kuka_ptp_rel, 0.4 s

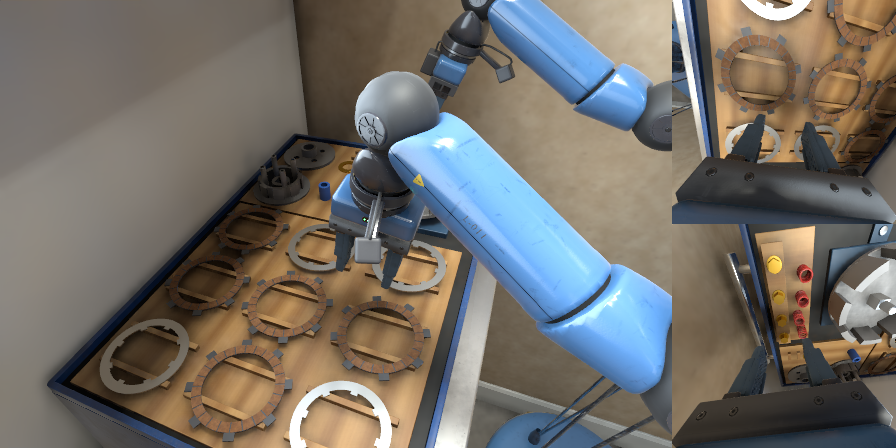R joints 0 10 111 6 -103 -16, 542 -189 108, 32 11 -94, -32 95 0, 51. L joints -5 -3 124 0 -111 -71, 429 184 83, 18 -2 -98, 96 24 17, 52. Torso joints 832. Base. Camera 208 501 476, 49 -59 -64, -80 -60 -6

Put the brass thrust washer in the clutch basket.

R: PTP_REL {A1 -4.16, A2 8.61, A3 -17.68, A4 2.00, A5 7.83, A6 -8.57}
L: PTP_REL {A1 -0.10, A2 -0.01, A3 0.03, A4 -0.05, A5 -0.02, A6 0.07}
